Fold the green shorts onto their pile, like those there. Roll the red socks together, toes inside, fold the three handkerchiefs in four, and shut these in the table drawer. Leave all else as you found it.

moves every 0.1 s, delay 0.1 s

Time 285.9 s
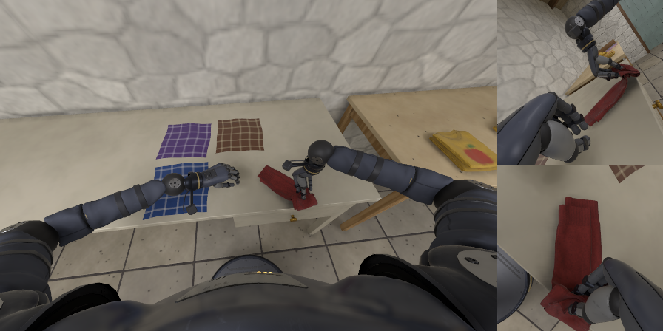C554 R550649324515581443480559579005t514532627i522551626m503552627r487547621l472549609e614583288 L483643334549585521423553465008t515465624i521442625m504442625r488441622l472439609e380594271 E495555

R501500499506499503500 L512500504
R501499498513497505500 L524501508
R501499497516496507500 L529500510
R501500497515495507500 L528501510
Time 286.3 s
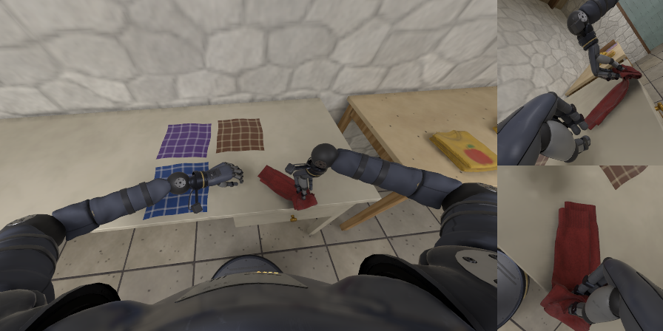C554 R550649324512588454475547585005t515532627i522552626m503552627r487547621l472549609e619581282 L490644336549585521423553465008t515465624i521442625m504442625r488441622l472439609e385593279 E495555

R501500497514495506500 L526502510
R501499498514496506500 L524503510e519497524
R501499497515496507500 L525503510e521508514
R501500497515496507500 L526504510e523517507
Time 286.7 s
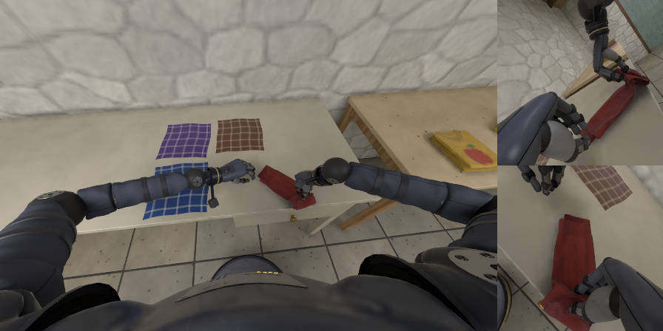C554 R550649324506597476465525590005t515532627i522552626m503552627r487547621l472549609e625577273 L502644340549585521423553465008t515465624i521442625m504442625r488441622l472439609e393592289 E495555

R501500496515496507500 L526505511e525518506
R501501497515496507500 L526506511e525515507
R501501498516496507500 L526506512e526510509
R501500497516496507500 L526507512e526507510
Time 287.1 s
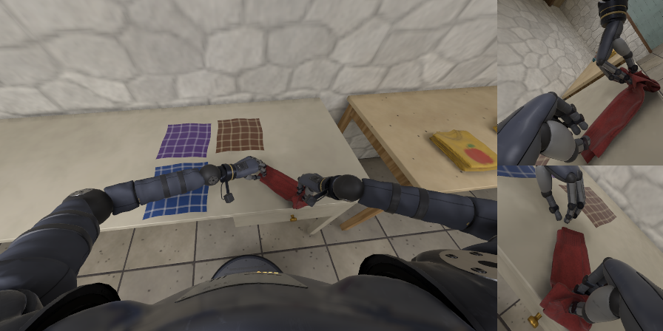C554 R550650324497600499458500591005t515533627i522552626m503553627r487547621l472549609e629573265 L513647345549585521423553465008t515465624i521442625m504442625r488441622l472439609e404598293 E495555

R502500497516495506500 L524510511e526502513
R502501497515495506500 L522515510e526494518
R501501498515496507500 L516521507e524484523
R501501498515496507500 L509524505e522482522
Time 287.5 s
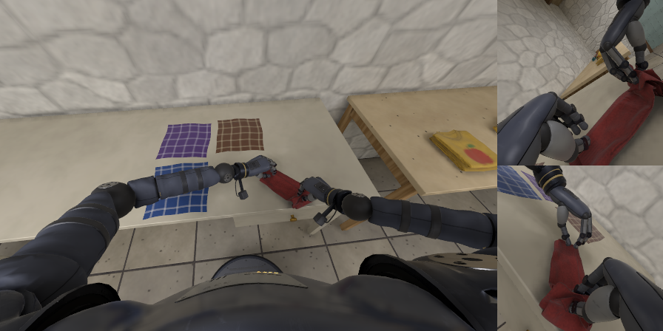C554 R550650323486597521453475585004t515533626i522552626m503553627r487547621l472549609e631572258 L524652349549585521423553465008t515465624i521442625m504442625r488441622l472439609e416595301 E495555

R501501498511497504500 L503517502e514489512
L501507501e506497504
Lt500503501m500499500l500501500e501501500
L499502500t500499500i500502499m500501500r500505500l500506500e500501499
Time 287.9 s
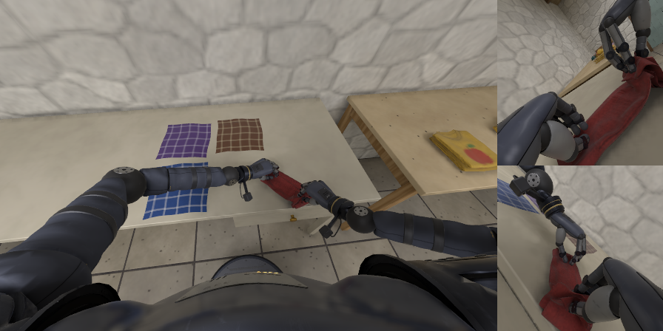C554 R550650323481593532452463579004t515533626i522553626m503553627r487547621l472549609e631572255 L525658350549585521423553465006t515462623i521442625m504442625r488441622l472439609e419592304 E495555

R500500501 Lt501495499i500504499e499501499
Lt501494498i500504499m500502499e500501499
Lm500502499r500502500e500501500
Lt500501500i500501500m500501500e500500500
